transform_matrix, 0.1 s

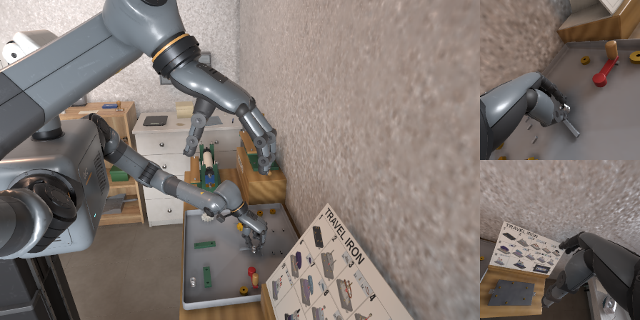R 413 -331 589, 0 0 -100, 91 -42 0, 96, tips 17 -13 122, 29 106 123, 6 107 125, -18 107 121. L 578 55 35, 0 0 -100, -89 46 0, 3, tips 15 -33 124, 25 -60 125, 6 -44 67, -13 -40 59. Base. Camera 340 -730 775, 20 88 -44, 97 -22 1
right matrix: 0.423 0.906 -0.003 0.413 0.906 -0.423 0.004 -0.331 0.002 -0.004 -1.000 0.589; gripper: 0.096; thumb: 0.017 -0.013 0.122; index: 0.029 0.106 0.123; middle: 0.006 0.107 0.125; ring: -0.018 0.107 0.121
left matrix: -0.460 -0.888 0.003 0.578 -0.888 0.460 -0.003 0.055 0.001 -0.004 -1.000 0.035; gripper: 0.003; thumb: 0.015 -0.033 0.124; index: 0.025 -0.060 0.125; middle: 0.006 -0.044 0.067; ring: -0.013 -0.040 0.059
base: 0.000 0.000 0.000

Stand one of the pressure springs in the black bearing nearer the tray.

left matrix: -0.475 -0.880 0.003 0.577 -0.880 0.475 -0.003 0.061 0.001 -0.004 -1.000 0.055; gripper: 0.000; thumb: 0.018 -0.040 0.122; index: 0.024 -0.052 0.123; middle: 0.006 -0.045 0.066; ring: -0.013 -0.041 0.058
